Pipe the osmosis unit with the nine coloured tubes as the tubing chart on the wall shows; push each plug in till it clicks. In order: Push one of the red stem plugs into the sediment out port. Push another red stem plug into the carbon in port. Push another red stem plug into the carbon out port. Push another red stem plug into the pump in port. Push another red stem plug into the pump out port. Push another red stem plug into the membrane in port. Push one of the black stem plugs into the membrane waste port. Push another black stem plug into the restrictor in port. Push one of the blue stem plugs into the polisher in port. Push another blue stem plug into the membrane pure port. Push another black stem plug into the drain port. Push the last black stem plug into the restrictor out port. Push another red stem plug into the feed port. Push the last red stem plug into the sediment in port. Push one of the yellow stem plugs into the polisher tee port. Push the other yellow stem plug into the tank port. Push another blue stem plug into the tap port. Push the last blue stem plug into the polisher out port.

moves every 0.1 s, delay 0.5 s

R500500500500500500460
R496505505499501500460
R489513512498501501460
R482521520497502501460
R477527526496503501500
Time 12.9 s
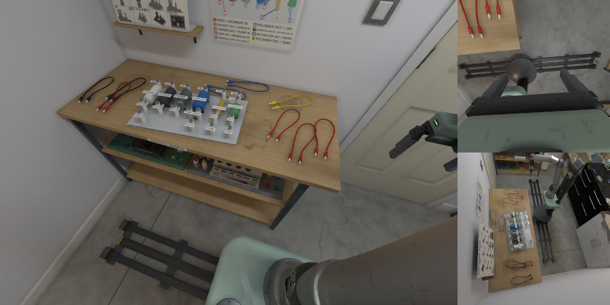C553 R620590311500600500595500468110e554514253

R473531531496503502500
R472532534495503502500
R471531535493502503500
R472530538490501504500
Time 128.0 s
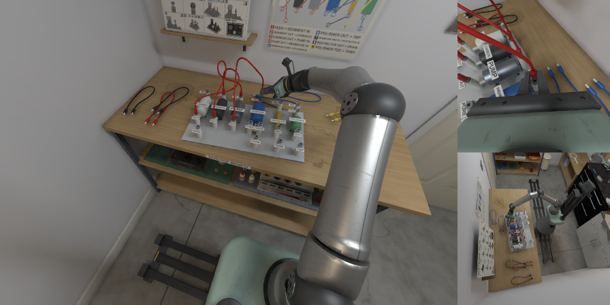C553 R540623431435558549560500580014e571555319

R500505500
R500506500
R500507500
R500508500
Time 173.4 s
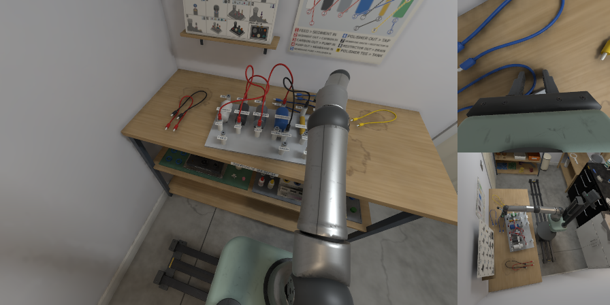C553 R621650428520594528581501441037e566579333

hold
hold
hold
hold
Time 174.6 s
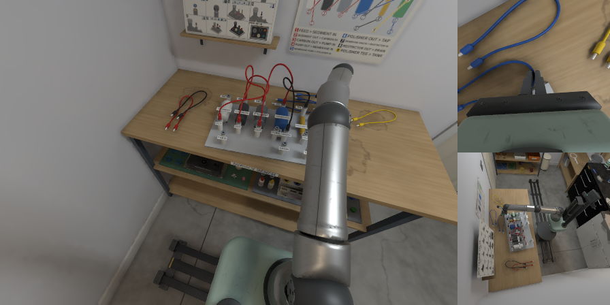C553 R620642427520594528581501441005e565576332

R541505475508495494500
R530483460501496499500
R518468453495497503500
R509465453492498505500
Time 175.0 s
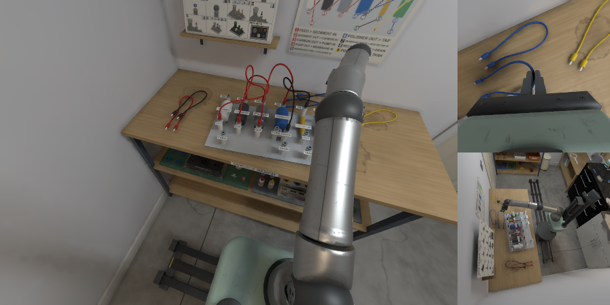C553 R626622425524590536582500443005e564566328

R505461454491500505500
R505459455490502505500e498481483
R504457457491504505500e498483484
R503455458493505505500e498483483
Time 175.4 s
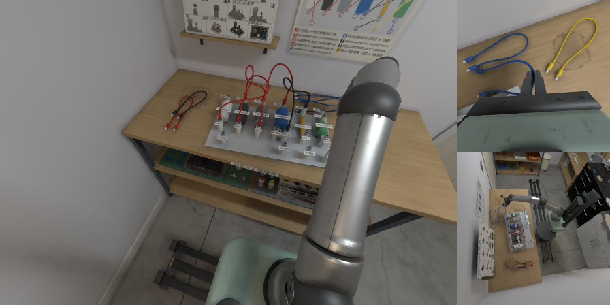C553 R642620412526586544586500449005e569554319

R504452460495509503500
R503454464497513501500
R503470468499517500500
R504492472501517499500
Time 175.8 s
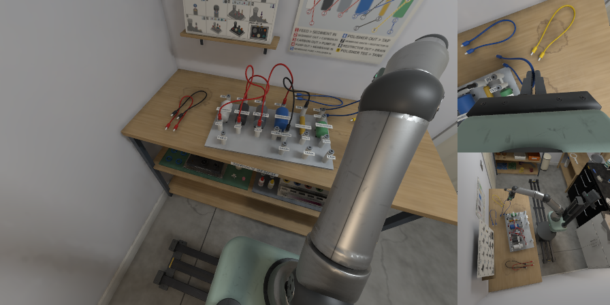C553 R644603392520592533586500448005e570543309

R506523480501511499500
R510546484
R518553481
R523548473
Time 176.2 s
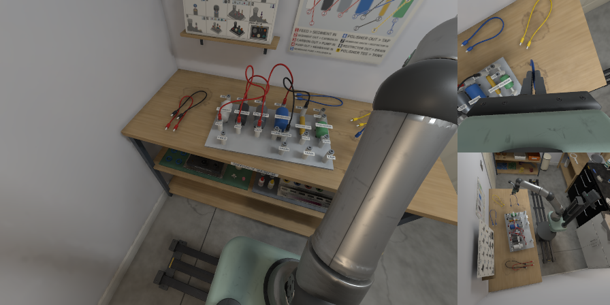C553 R646583375521594525576500435005e567535301

R528543468
R531541466
R531539465
R532537464
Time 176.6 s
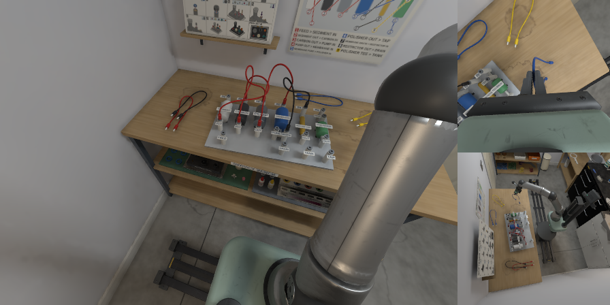C553 R649596366525594523567500426005e564531297

R532537464
R531538465e527513499
R528537469
R524536474
